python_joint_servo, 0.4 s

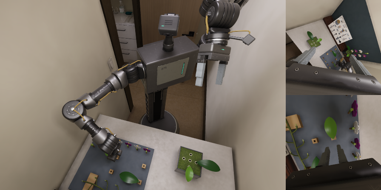R joints 99 69 -122 108 -73 -6 -105, 389 -513 144, -7 -10 -99, -81 59 0, 24. L joints 166 2 -112 87 -48 41 -152, 458 -59 735, 56 -31 -77, 8 -90 43, 110. Torso joints 869. Base. Camera 684 -368 1096, -58 16 -80, 35 94 -6
right.servo_j([1.721, 1.199, -2.125, 1.893, -1.278, -0.108, -1.836])
right.gripper.move(0.024)
left.servo_j([2.892, 0.036, -1.956, 1.511, -0.842, 0.707, -2.660])
left.gripper.move(0.110)
torso.move(0.869)
base.move(0.000, 0.000, 0.000)

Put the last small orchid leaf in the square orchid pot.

right.servo_j([1.631, 1.196, -2.138, 1.847, -1.191, -0.149, -1.857])
left.servo_j([2.893, 0.036, -1.955, 1.511, -0.842, 0.707, -2.659])
